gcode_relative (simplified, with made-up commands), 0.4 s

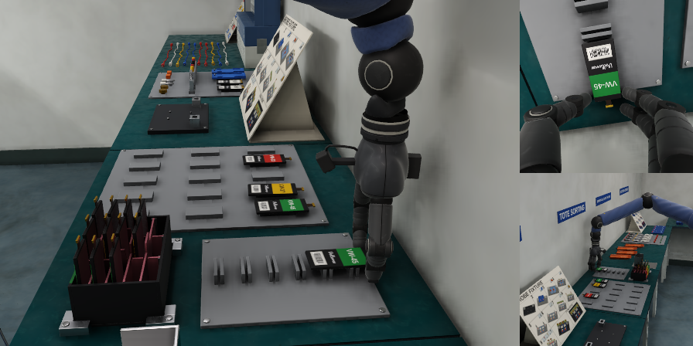R 862 -446 27, 1 2 -100, 39 92 2, 50, tips 0 -37 177, 15 36 178, -15 36 178. Camera 535 -1006 416, 25 89 -39, 96 -27 0

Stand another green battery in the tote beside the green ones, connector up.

G91 G1 X1.5 Y0.9 Z-0.6 A0.0 B0.0 C0.0 S42.0
M100 (thumb) 0.0 4.1 0.0
M100 (index) 0.0 -6.0 0.0
M100 (middle) 0.0 -5.0 0.0
